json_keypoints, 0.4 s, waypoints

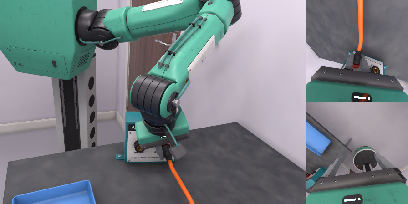R 569 104 236, 0 0 -100, 0 -100 0, 110. L 416 548 62, -42 14 -90, 32 -90 -29, 21. Base. Camera 913 589 430, -89 -16 -43, -21 97 8
{"right": {"points": [569.3, 104.0, 355.6, 569.0, 168.8, 235.5, 569.0, 38.8, 235.8]}, "left": {"points": [466.5, 530.8, 169.4, 422.8, 529.8, 55.8, 409.9, 566.4, 67.7]}, "base": [0.0, 0.0, 0.000]}

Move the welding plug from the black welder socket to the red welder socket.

{"right": {"points": [568.8, 103.6, 355.9, 568.7, 168.4, 235.9, 568.6, 38.5, 236.0]}, "left": {"points": [454.1, 562.8, 173.5, 418.8, 538.3, 61.0, 412.0, 557.4, 60.8]}, "base": [0.1, 0.0, 0.000]}
